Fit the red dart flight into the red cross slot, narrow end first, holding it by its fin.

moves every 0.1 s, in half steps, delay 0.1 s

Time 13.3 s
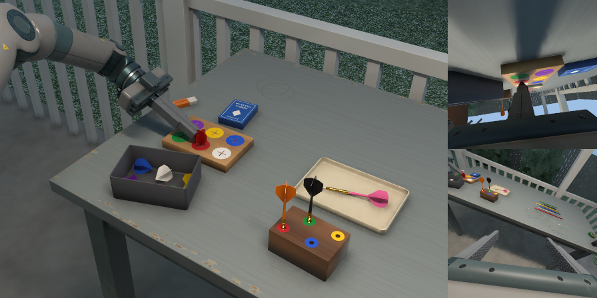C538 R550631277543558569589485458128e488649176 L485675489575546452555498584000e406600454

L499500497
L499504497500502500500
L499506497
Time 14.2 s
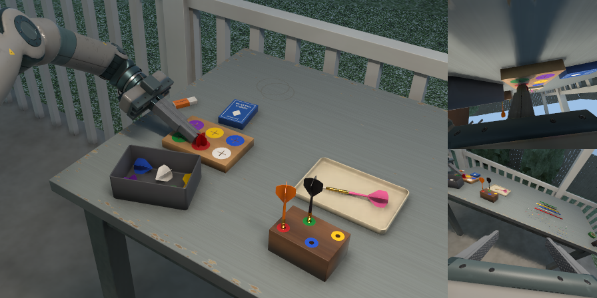C538 R550631277543558569589485458128e488649176 L485677489574546452555498583000e408602454

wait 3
L499500497
hold
hold
L499500497502500501530
hold
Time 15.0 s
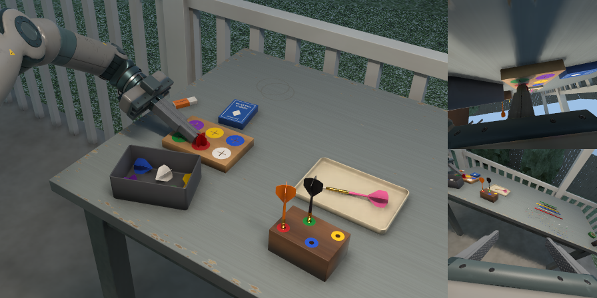C538 R550631277543558569589485458128e488649176 L485678489575546452555498583000e408602454

hold
hold
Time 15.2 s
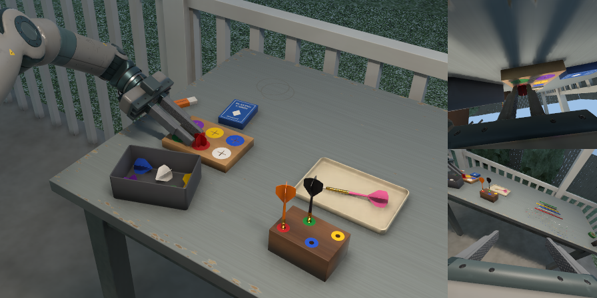C538 R550631277543558569589485458128e488649176 L486678489574546452555498583030e408602454

L494492500
L488488505
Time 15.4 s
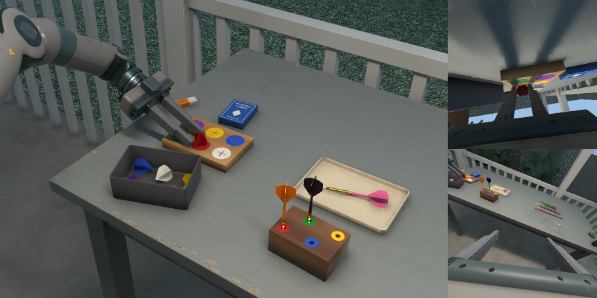C538 R550631277543558569589485458128e488649176 L486678489574547452555498583030e408602454

L477476512
L467462519
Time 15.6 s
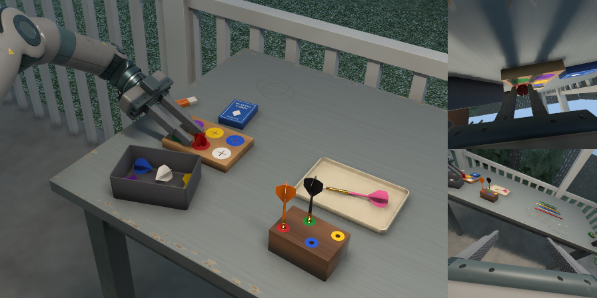C538 R550631277543558569589485458128e488649176 L485677490574547452555498583030e408601454

L457442524500500500514
L452422527
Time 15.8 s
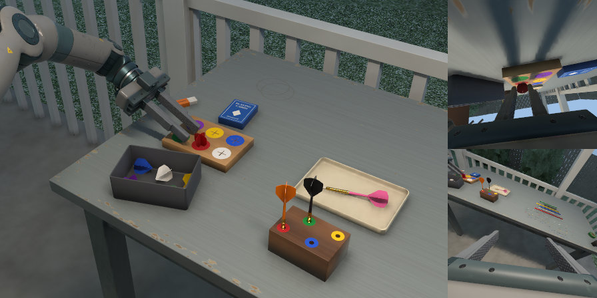C538 R550631277543558569589485458128e488649176 L482674491574547452555498583030e406600454

L454410526500500500523
L459406523
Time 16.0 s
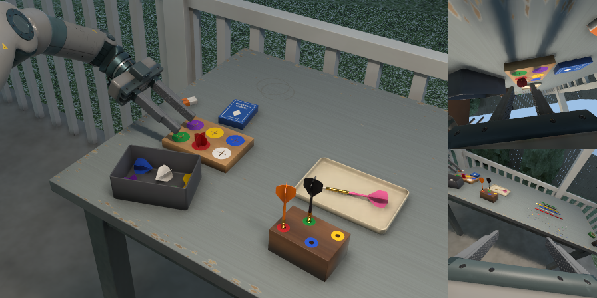C538 R550631277543558569589485458128e488649176 L478667494574547452555498583055e404596453

L467414519500500500505
L475428513
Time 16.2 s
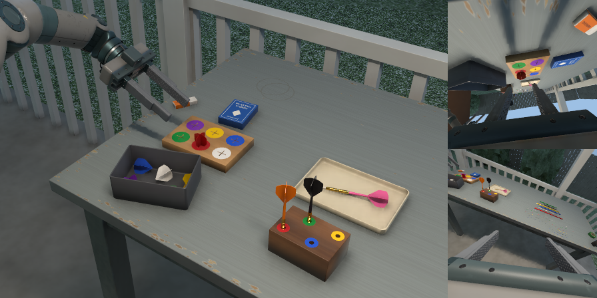C538 R550631277543558569589485458128e488649176 L474659496574547452555498584060e401593453

L484452505
L491474503
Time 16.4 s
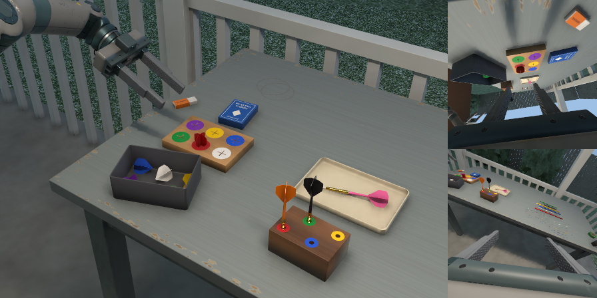C538 R550631277543558569589485458128e488649176 L472653497574547452555498584060e400591453

hold
hold
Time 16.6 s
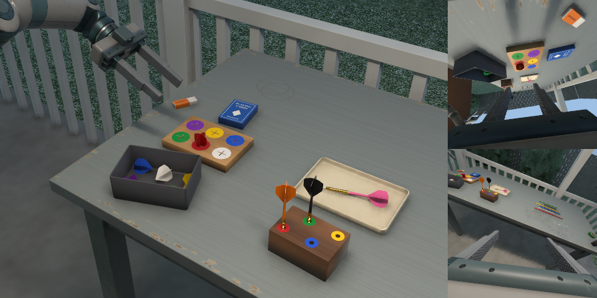C538 R550631277543558569589485458128e488649176 L472652498574547452555498584060e400591453

hold
hold
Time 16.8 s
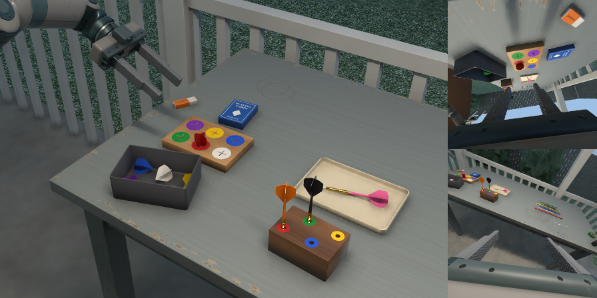C538 R550631277543558569589485458128e488649176 L472652498574547452555498584060e400591453

L497496497
hold
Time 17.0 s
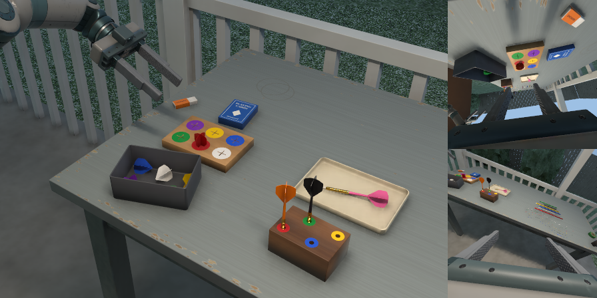C538 R550631277543558569589485458128e488649176 L472652498574547452555498583060e400591453

hold
hold
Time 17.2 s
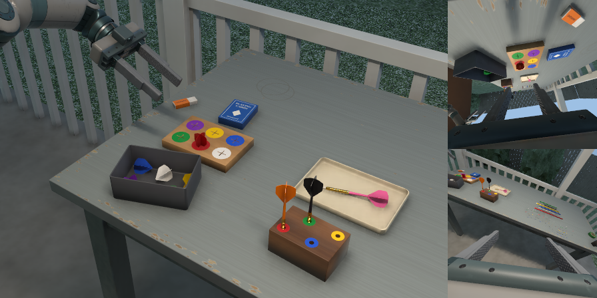C538 R550631277543558569589485458128e488649176 L472652498574547452555498583060e400591453

hold
hold
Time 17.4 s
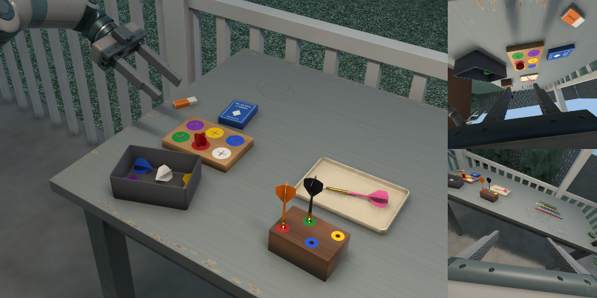C538 R550631277543558569589485458128e488649176 L472652498574547452555498583060e400591453

done
